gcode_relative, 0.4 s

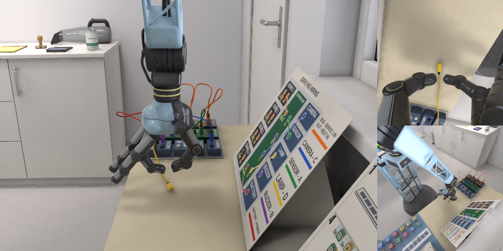R 568 -26 47, -2 0 -100, -100 4 2, 13, tips 0 -20 158, 30 125 157, 0 17 160, -30 123 159. Base. Camera 339 -862 463, 30 89 -33, 95 -33 -2

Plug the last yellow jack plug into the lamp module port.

G91 G1 X-1.0 Y-0.6 Z-13.7 A0.0 B0.0 C0.0 S13.2
